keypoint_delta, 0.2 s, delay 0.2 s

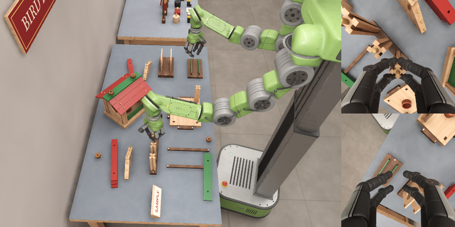R 149 1053 1308, 0 100 0, -81 0 -59, 22, tips 18 -19 147, 18 19 146, -18 19 146, -18 -19 147. L -65 1124 760, 0 100 0, -71 0 71, 0, tips 19 6 146, 18 -8 146, -18 -6 146, -18 7 146. Base. Camera 1254, 1 78 62, 100 -1 0

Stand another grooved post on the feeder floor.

R500500500496500497503500502t500500500i500500501m500500501r500500500 L500478502t499484491i500524487m500523486r500476487 B500500500
